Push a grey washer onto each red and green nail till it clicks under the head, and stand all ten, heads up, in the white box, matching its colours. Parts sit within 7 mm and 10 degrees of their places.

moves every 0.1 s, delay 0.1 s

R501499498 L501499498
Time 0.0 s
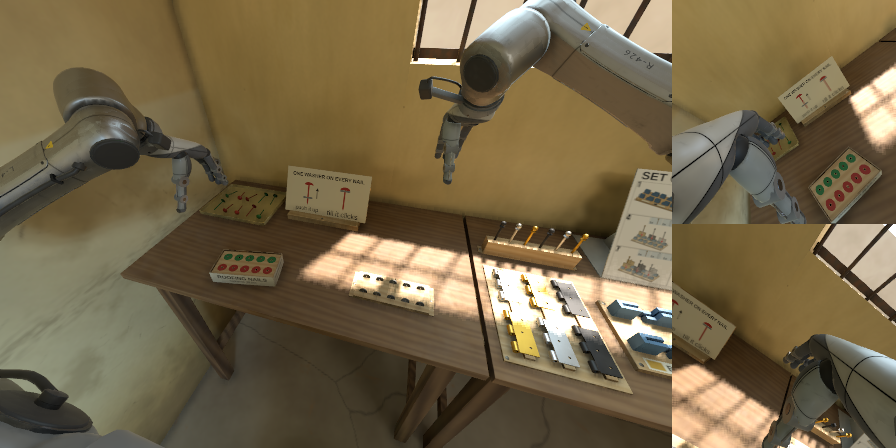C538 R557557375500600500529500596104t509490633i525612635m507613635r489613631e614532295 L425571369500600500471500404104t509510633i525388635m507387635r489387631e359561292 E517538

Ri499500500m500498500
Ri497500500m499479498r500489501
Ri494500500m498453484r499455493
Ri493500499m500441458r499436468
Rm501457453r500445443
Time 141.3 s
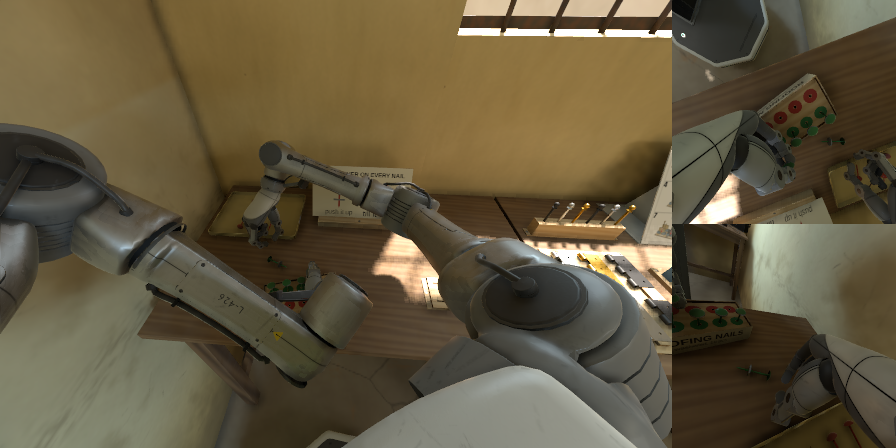C543 R453626370510599491426502433004t517536622i519566623m507547578r489544570e541588355 L486613334478521595495402520002t517461633i525442635m507443635r489454560e427533295 E466543

R494497533504529502500 Lt496481492
R494498533504529502500 Lt496481493
R495499533504528502500 Lt496481493
R495501533505528502500 Lt496481493
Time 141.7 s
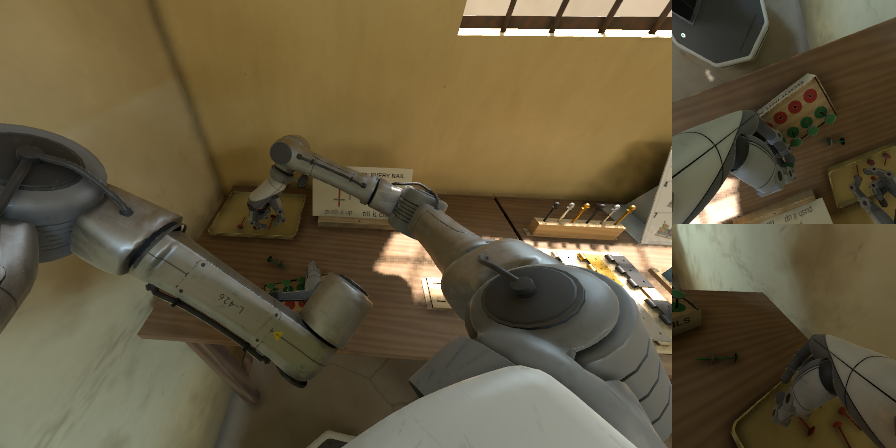C543 R451625384505600493405502469005t517535622i519566623m507547580r489543571e545589355 L486614334478521595495402520002t517461633i526442635m507443635r489454560e427533295 E466543

R495503530505526502500 Lt496480492
R496504522504520502500 Lt496480492
R497504515503514501500 Lt496480492
Lt496480492
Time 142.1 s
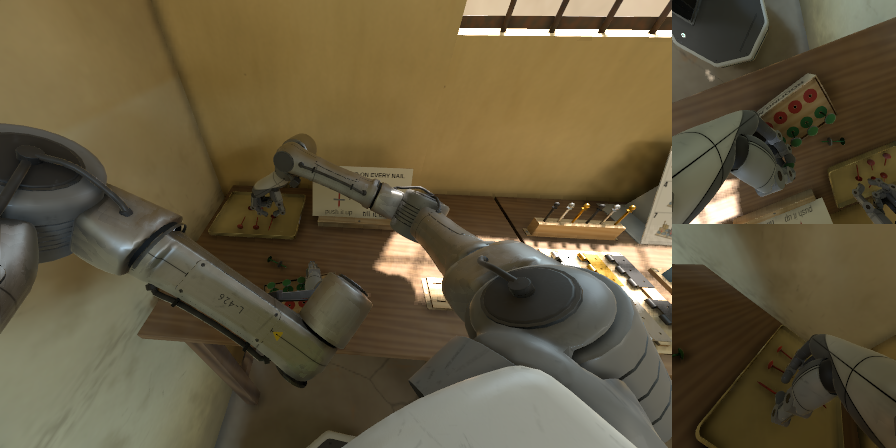C543 R449626397500600497400500504005t517535622i519566623m507547580r489543571e546591353 L486614334478521595495402520002t517461633i526442635m507444635r489454560e427533295 E466543

R500500501501502500500 Lt496480493
Lt496481493
Lt496481493
R500500498 Lt496480492
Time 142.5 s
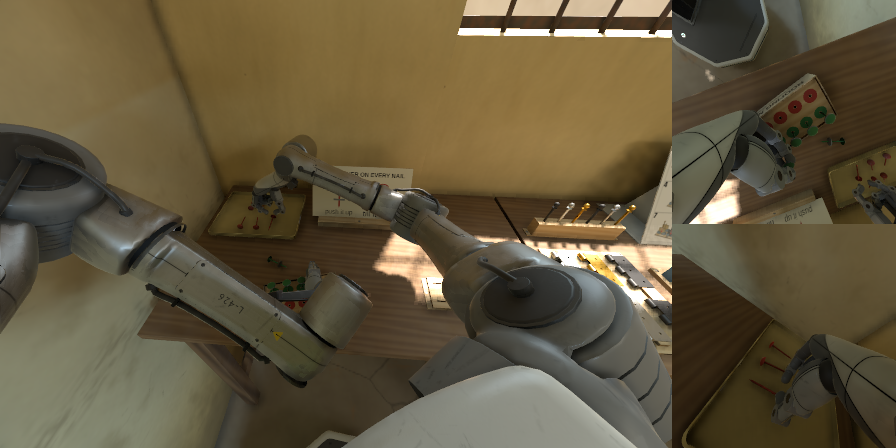C543 R448627399500600498401500511005t517535622i519566623m507547580r489543571e546591353 L486613334478521595495402520002t517461633i526442635m507444635r489454560e427533295 E466543

R499503499 L500501498t496480492i498509496
R499507499 L500503498t496480493
R500510500 L500503498t496481493m498510495
R500512500 L500502498t496481493i497509497
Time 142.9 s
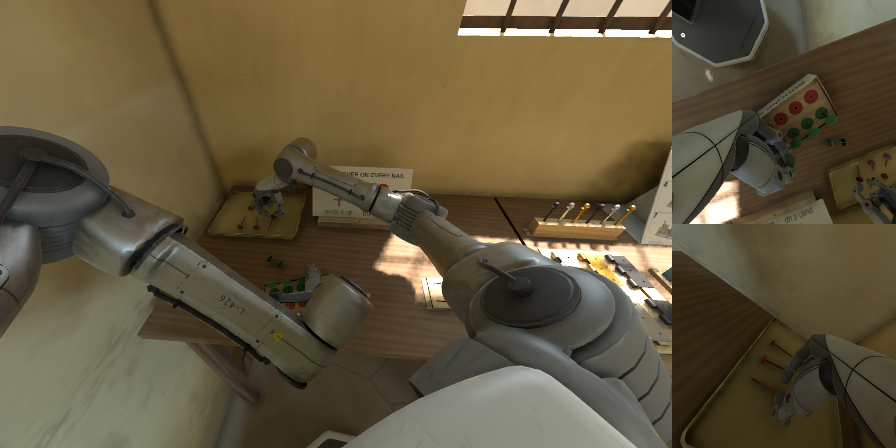C543 R448629400500600498401500511005t517535622i519566623m507547580r489543571e546592353 L486615334478521595495402520002t517461633i526442635m507443635r489454560e427533295 E466543

R500509499 Lt496480493m499510495
R500505498 Lt495481493
R500501499 Lt495481493i498510496
R500500499 Lt495480492
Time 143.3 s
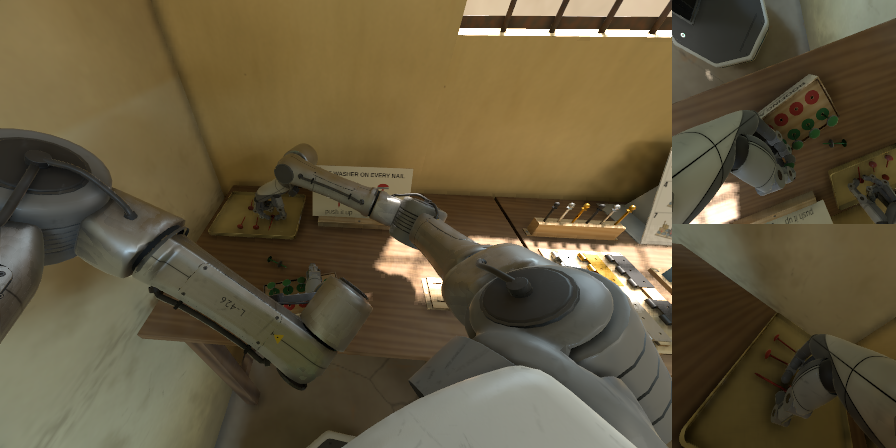C543 R448633400500600498401500511005t517535622i519566623m507547580r489543571e545594352 L486615334478521595495402520002t517461634i526442635m507444635r489454560e427534295 E466543

Lt495480492
Lt495480492i497509496
Rt500502500i499499500 Lt496485494i498506497m499507496
Rt501505500i500496500 L500499499498500500500t499495499i499502500m500503499
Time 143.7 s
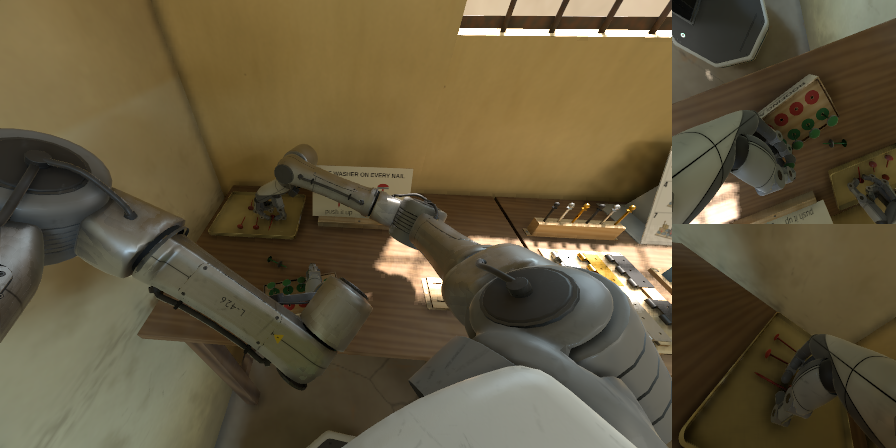C543 R448633400500600498401500511005t517535622i519566623m507547580r489543571e545594352 L486615334478521595495402520002t517461634i526442635m507444635r489454560e427534295 E466543

L500498499496500499500t500501500i501500500m500499500
Rt501505500i501495500 L500497500493500498500
Rt501505500i501495500 L499497500490500498500i500499500m500499500
Rt501505500i500495500 L499497501488500498500t500500499i500499500
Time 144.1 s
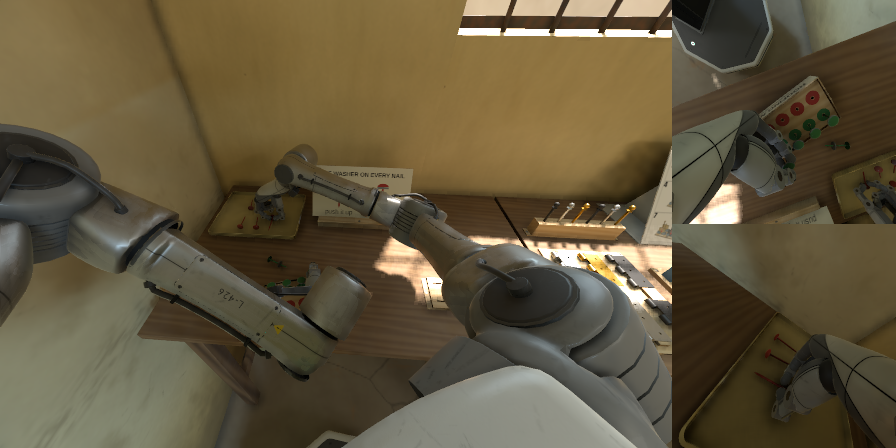C543 R448633400500600498401500511000t518540623i519562624m507547580r489543571e545594352 L486615334479527594494404526005t516463634i527441636m508442636r489454560e425533295 E466543

Rt501505500i500495500 L499497501487500497500t500502500i500497500m500497500
Rt500501499i500499499 L499498502485500496500t499507500i500491499m500491499r500501503
Rt500504498i501497498m500500498r500501499 L499500502484500496500t499507500i499491499m499490499r500502506
Rt500505497i501496497m500500496r500500497 L500502501486500497500t499504501i499494500m499493500r500502508
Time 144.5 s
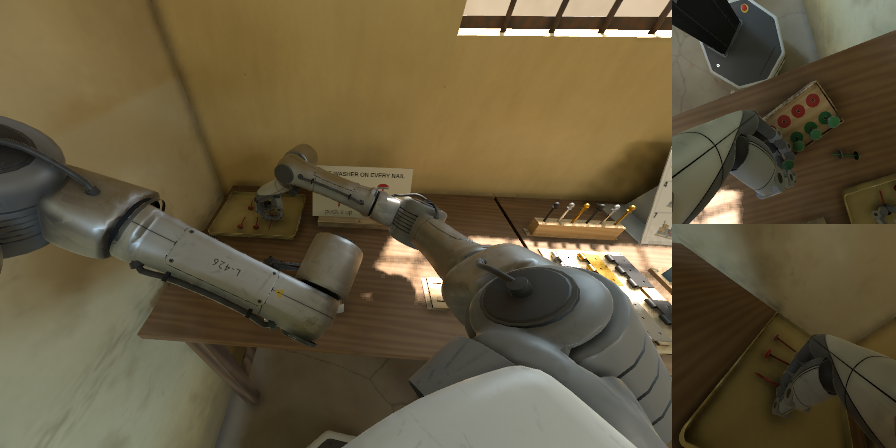C543 R448633400500600498401500511000t518544623i519559624m507547580r489543571e545594352 L486615335481548585489412547014t516467634i527436635m508436635r489454562e422529294 E466543

Ri501495498 L500501500489500497500t500500501r500502507
R500498498m500500497r500500497 L501501496493500498500t500497500r500501505
Rt500504499m500500497r500500497 L501500491m500501500
R500496499t500504499m500500497r500500497 L502498487t500498500r500500502
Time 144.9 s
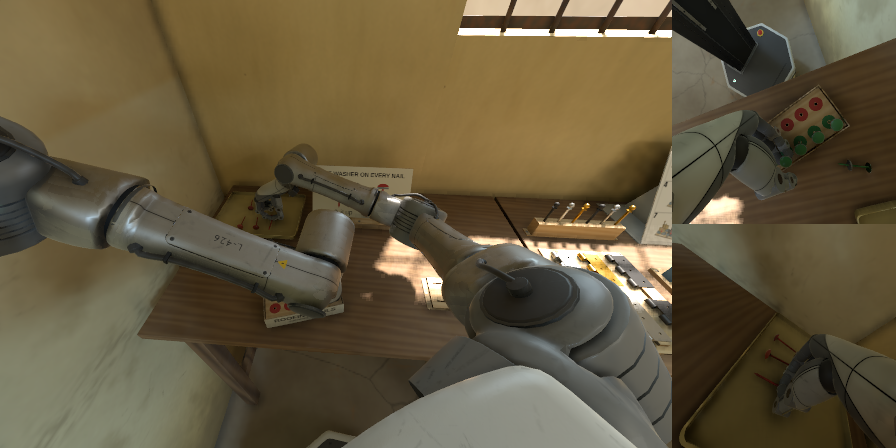C543 R448633400500600498401500511000t519545622i520557623m507547576r489543567e545594352 L486617334483560578487420559020t516468634i526432635m507432636r489457570e420528293 E466543

R500493499t500504499i500497499m500500497r500500497 L503494486
R500489499m500500497r500501497 L503486487
R500486498 L502480488
R499485498t500505498m500501497r500501498 L501479491
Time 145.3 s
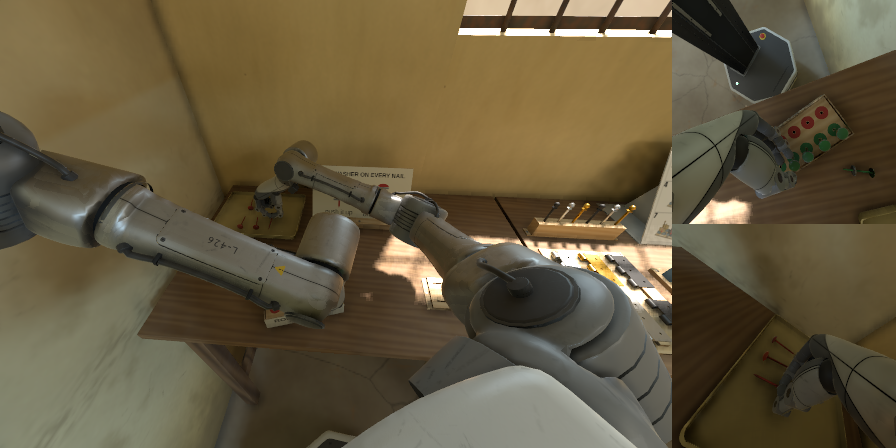C543 R449630400500600498401500511000t519545622i520557623m507547572r489544564e546593352 L488613329483560578487420559018t516467634i526432635m507432635r489457571e420526292 E466543

R499487498 L501483494
Rt500504498r500502499 L500490497
R500497499
hold
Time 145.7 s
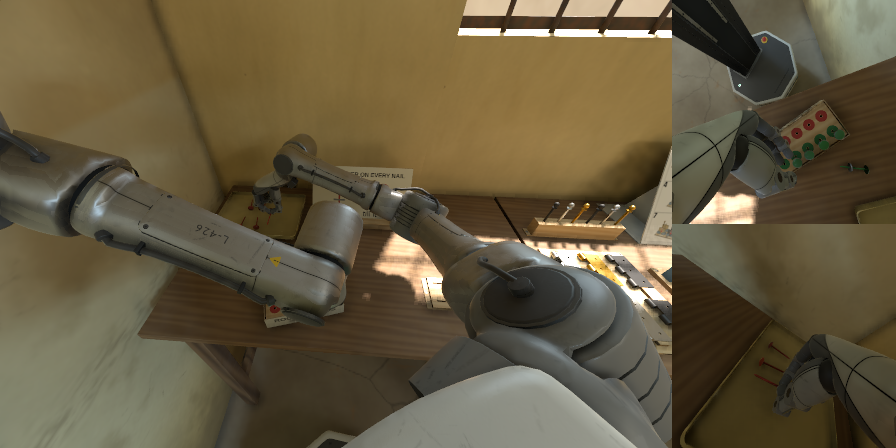C543 R448626400500600498401500511000t519545622i520557623m507548570r489546562e546591353 L488607327483560578487420559018t516466634i526432635m507433635r489457571e419521291 E466543

hold
R509498495 L496499502498497498500t500502500i500499500m500498500
R520498492 L491498507494493495500t499505500i500495500m500495500
R536498488499500501500 L484498515489488491500t499508500i500492500m500491500
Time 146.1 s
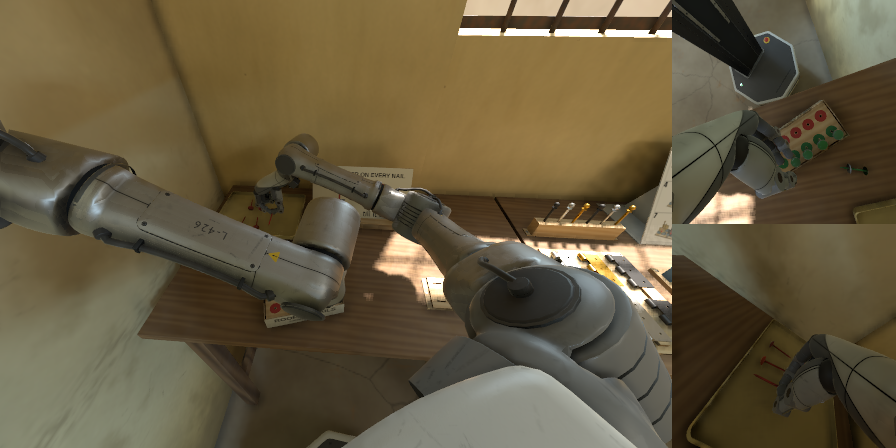C543 R451626399500600498401500511000t519545622i520557623m507548570r489546562e547591353 L487607328482563576483422560019t516467634i526432635m507432635r489457571e419521291 E466543

R548496483498499501500 L479497522485483488500t498510500i500490500m500489500
R556496481 L476498525483480487500t498511500i500489500m500489500
R557496480498500500500 L475500525483480486500t498511500i500489500m500489500
R558496480497500500500 L474505525483480486500
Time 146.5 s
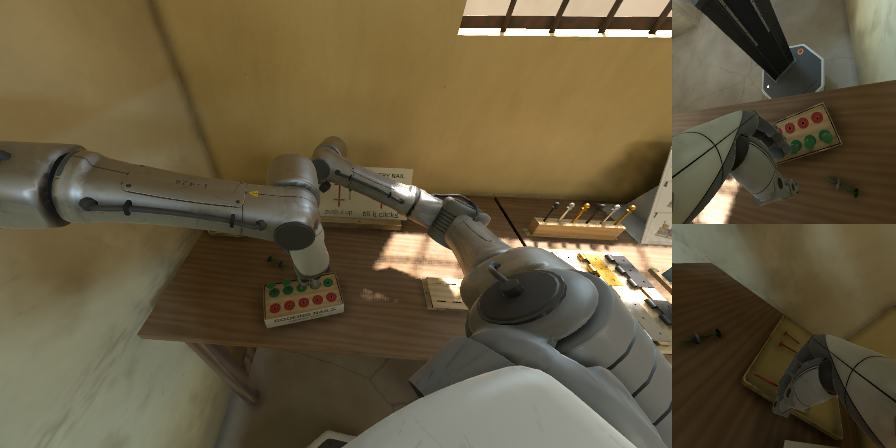C543 R471625392499600497401499510000t519545622i520557623m507548569r489546562e567593349 L478608337478581554455442568043t514479635i526419635m507419635r489457571e409525289 E466543

R558496480 L473510525483480486500
R558497480498499499500 L473516525483480486500
R558498480497499499500 L473522525483480486500
R559498480 L473527526483480487500e508538504
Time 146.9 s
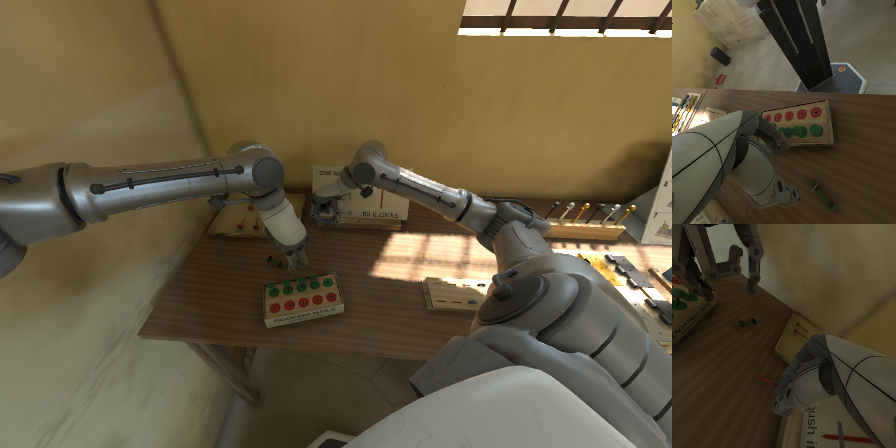C543 R496624384499600495400499510000t519545622i520557623m507548569r489546562e591589341 L467614347485596525426472561055t513485635i526414635m507413635r489457571e403538288 E466543

R559498480498499500500 L474528524484481488500e517536507
R559498480498499500500 L479521518488485491500
R559498480497500500500t500505498 L486514511493490494500
R559499480497500499500t500505498 L493506504497495497500
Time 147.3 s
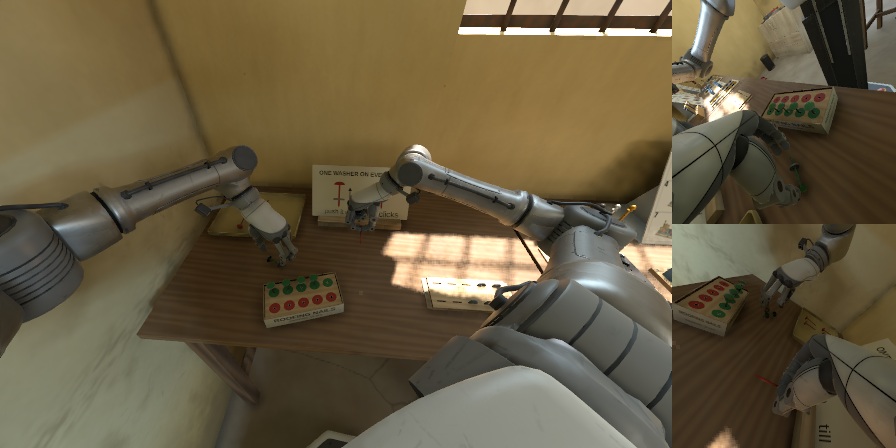C543 R520623376498600493400499509000t519545622i520557623m507548569r489546562e612580327 L458624355498600502410498545055t513485635i526414635m507413635r489457571e408553289 E466543

R559499480t500504498 L498501500
R558500480498499499500t500504498
R558500480498499500500t500504498
R559501480497500500500t500504498
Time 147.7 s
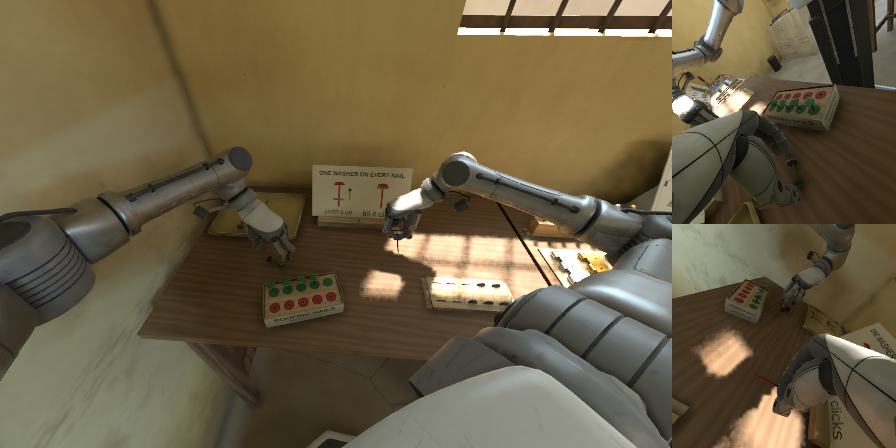C543 R545623368498600491400499508000t519545622i520557623m507548569r489546562e627571311 L457625356500600500409500542055t513485635i526414635m507413635r489457571e409556290 E466543

R559501480t500505498
R559502480498499499500t500505498
R558502480498499499500t500505498
R557503481497499499500t500504498
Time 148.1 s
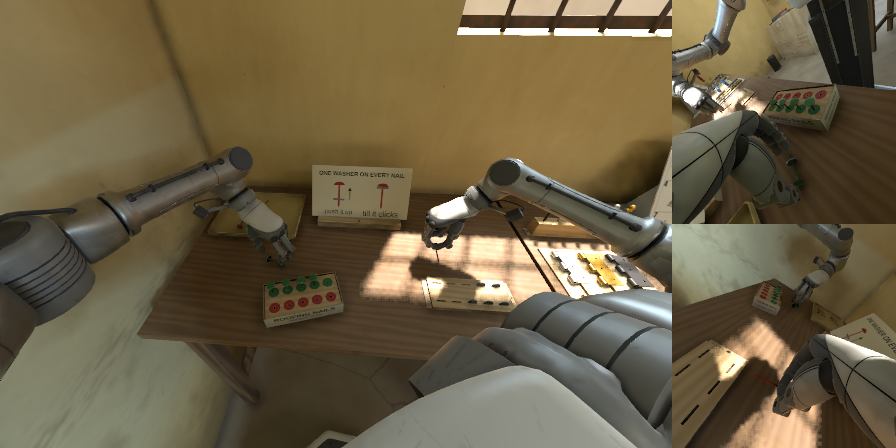C543 R569624360498599488400499508000t519545622i520557623m507548569r489546562e635572292 L457625356500600500409500542055t513485635i526414635m507413635r489457571e409555290 E466543

R554503482t500504498
R542506486t500504498
R528508490t500505498
R513508495499500499500t499505498
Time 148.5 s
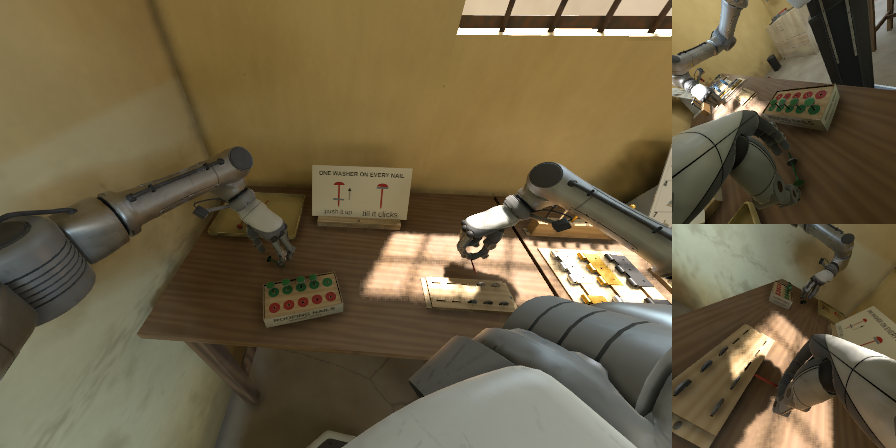C543 R589627354498599487400499507000t519545622i520557623m507548569r489546562e638573279 L456625357500600500409500542055t513485635i526414635m507413635r489457571e409556291 E466543

R504507497t499505498
R500504499t499504498
R500501499t499504498
Rt499504498
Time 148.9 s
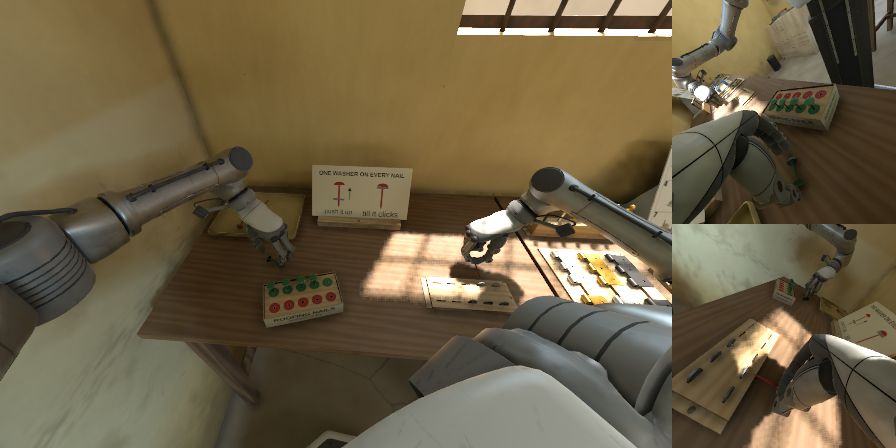C543 R591629353498599486400500507000t519545622i520557623m507548569r489546562e638574278 L457625356500600500409500542055t513485635i526414635m507413635r489457571e409556290 E466543

R500499498t499505498
Rt499505498
R500501498t499505498 L499503499500501500500
R500503497t499505498 L499507499500502500500
R499503496t499504498 L500511499500502500500
R499502495t499504498 L500512499500502500500
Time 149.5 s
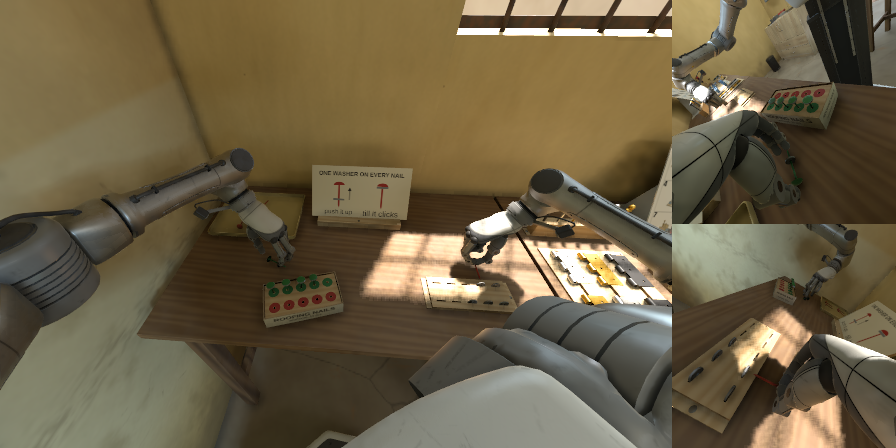C543 R591630353499599486400500507000t519545622i520557623m507548569r489546562e638574278 L456627357500600500410500543055t513485635i526414635m507413635r489457571e410557291 E466543

R500500493t499504498 L500509498
R500499492t499505498 L499505498
R499499492t499505498 L500502498
R499499493t499505498
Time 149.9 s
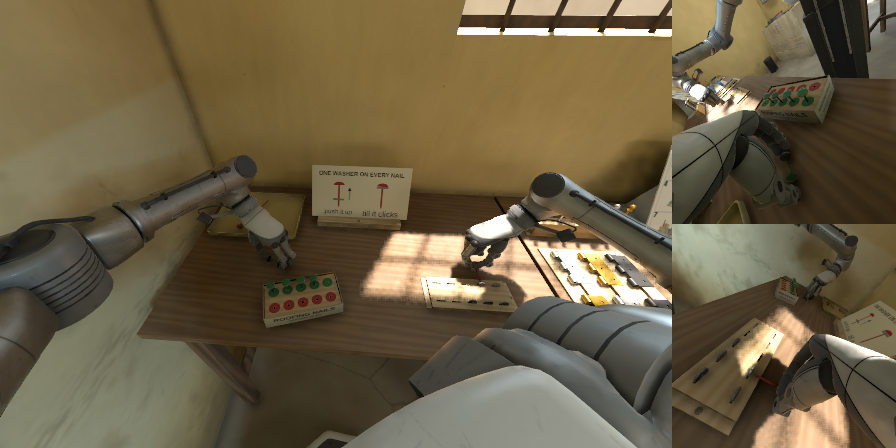C543 R591631351499599486400500507000t519545622i520557623m507548569r489546562e639575276 L456631357500600500411500545055t513485635i526414635m507413635r489457571e412560291 E466543

R500499494t499505498
R500499496t499504498
Rt499504498
Rt499505498
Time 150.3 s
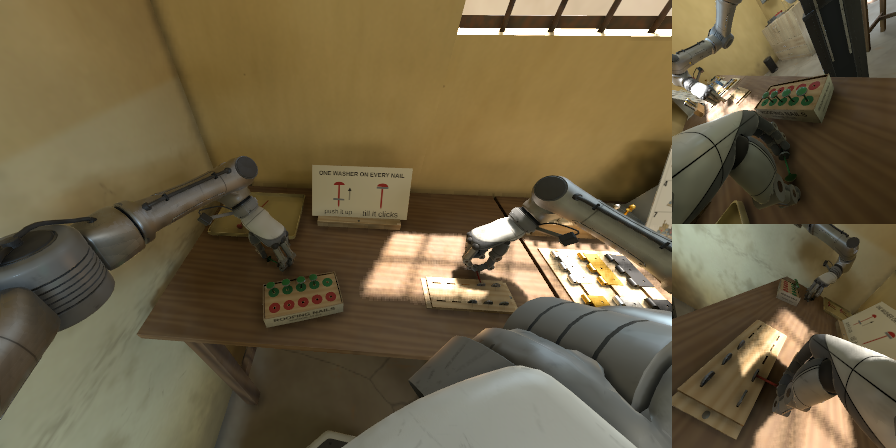C543 R591631349499599486400500507000t519545622i520557623m507548569r489546562e639575274 L456631357500600500411500545055t513485635i526414635m507413635r489457571e412560291 E466543

Rt499505498
Rt499505498
Rt499505498
Rt499504498 Lt501494500i500503500m500503500
Rt499504498 L500499498t501492500i500505500m500505500
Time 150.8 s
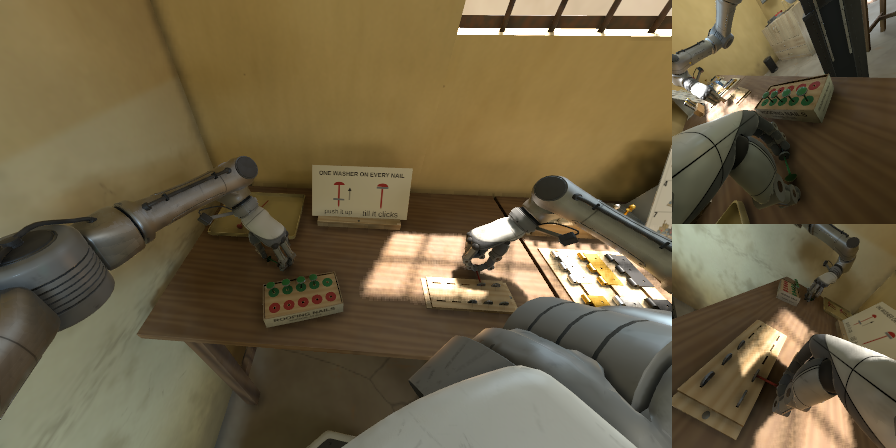C543 R591631349499599486400500507000t519545622i520557623m507548569r489546562e639575274 L456631357500600500411500545055t513485635i526414635m507413635r489457571e412560291 E466543

Rt499505498 Li500505500m500505500
Rt499505498 Lt501495500i500505500m500505500
Rt499505498 Lt501495500i500505500m500505500
Rt499505498 Li500505500m500505500
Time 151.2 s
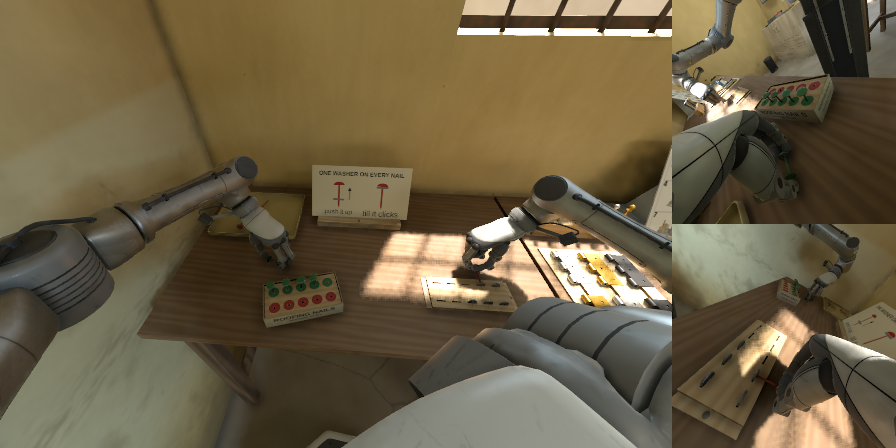C543 R591631349499599486400500507000t519545622i520557623m507548569r489546562e639575274 L456631357500600500411500545042t514477635i526419635m507419635r489457571e412560291 E466543

Rt499505498 Lt501495500i500505500m500505500
Rt499505498 Lt501495500i500505500m500505500
R499499498t499504498 Lt501495500i500505500m500505500
R499499497t499504498 Lt501495500i500505500m500505500
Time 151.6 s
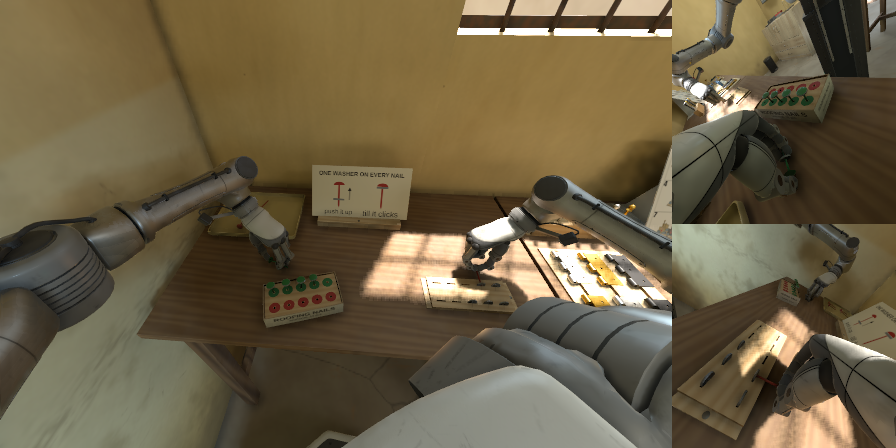C543 R591631349499599486400500507000t519545622i520557623m507548569r489546562e639575274 L456631357500600500411500545030t515472635i526425635m507425635r489457571e412560291 E466543

R500499494t499505498 Lt501495500i500505500m500505500
R500499491t499505498 Lt501495500i500505500m500505500
R499499490t499505498 Lt501495500i500505500m500505500
R499499491t499505498 Lt501495500i500505500m500505500
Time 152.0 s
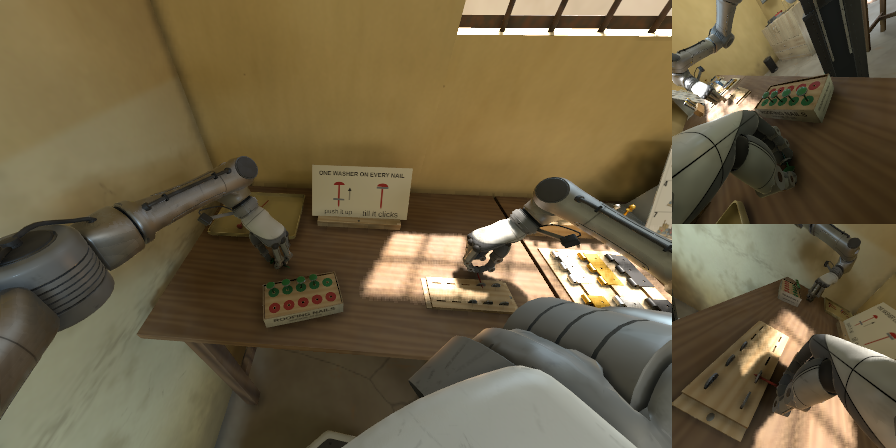C543 R591631347499599486400500507000t519545622i520557623m507548569r489546562e639575272 L456631357500600500411500545019t516466635i526431636m507431636r489457571e412560291 E466543

R499499493499500500500t499505498 Lt501495500i500505500m500506500
Rt499505498 Lt501495500i500506500m500506500
R500497498t499504498 Lt501495500i500506500m500506500
R500494499t499504498 Lt500499500i500506500m500503500
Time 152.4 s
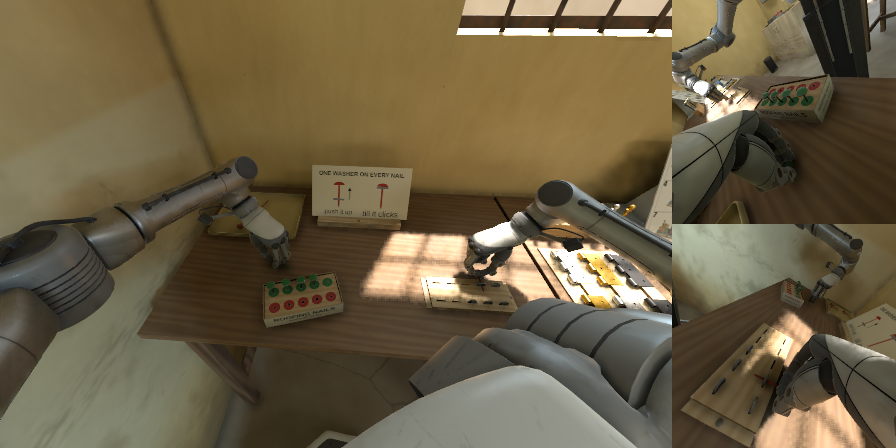C543 R590631345499599485400500507000t519545622i520557623m507548569r489546562e639575270 L456631357500600500411500545007t517460635i526437636m507437636r489457571e412560291 E466543

R500492499t499505498 Lt501492497i499503498m500503498r500500499
R499490499498500500500t499505498 Lt502483493i498506497m500507496r500500497
R499488499496499500500t499505498 Lt503474489i497509495m499510494
R500487500495497501500t498505498 Lt503477491r500500497
